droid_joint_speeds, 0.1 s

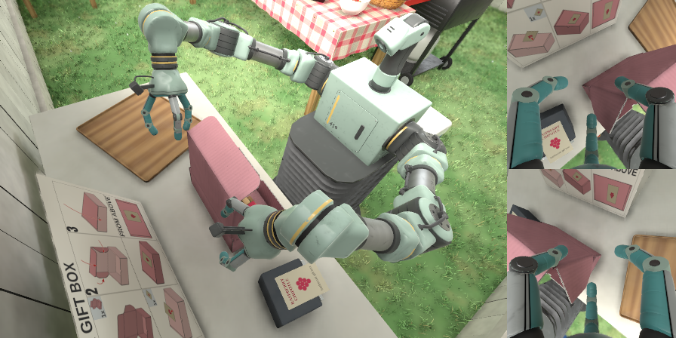R joints 109 35 -77 63 -107 111 -83, 623 -194 1009, 23 45 -86, -8 -87 -48, 80, tips 0 -48 147, 41 23 147, -41 24 147. L joints 108 24 -76 50 -109 114 -94, 644 137 1009, 17 -47 -87, -3 -88 47, 79, tips 0 47 146, 41 -24 146, -41 -23 146. Torso joints 151. Base. Camera 781 298 1534, -41 -43 -81, -81 58 10

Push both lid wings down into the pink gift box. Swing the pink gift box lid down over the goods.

[-0.06, 0.01, 0.05, 0.20, -0.03, -0.10, 0.31, 0.47, 0.000, 0.043, 0.000, -0.034, -0.011, 0.000, 0.033, -0.022, 0.000, -0.05, -0.02, 0.03, 0.10, 0.01, -0.04, 0.16, 0.47, 0.000, -0.032, 0.000, -0.034, 0.021, 0.000, 0.027, 0.015, 0.000, 0.000, 0.000, 0.000, 0.00]
